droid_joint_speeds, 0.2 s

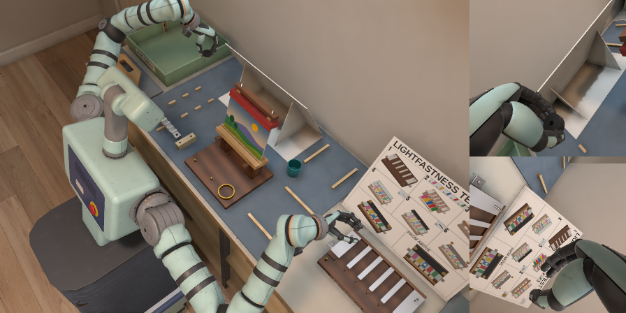R joints -7 75 54 117 73 -73 -30, 484 -590 234, 47 -82 -33, 83 54 -14, 29, tips 12 18 104, 18 60 105, 4 60 105. L joints 118 71 -57 95 131 -111 81, 554 170 311, -12 -8 -99, -97 21 10, 21, tips 13 -22 104, 18 -56 105, 3 -56 105. Torso joints 123. Base. Camera -49 -726 1192, 37 45 -81, 78 -62 1

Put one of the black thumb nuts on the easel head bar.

[0.00, 0.00, 0.00, 0.00, 0.00, 0.00, 0.00, 0.64, 0.000, 0.000, 0.000, 0.000, 0.000, 0.000, 0.000, 0.000, 0.000, 0.59, -0.69, -0.42, -0.37, 0.13, -0.25, 0.82, 0.92, 0.000, 0.000, 0.000, 0.000, 0.000, 0.000, 0.000, 0.000, 0.000, 0.000, 0.000, 0.000, 0.00]
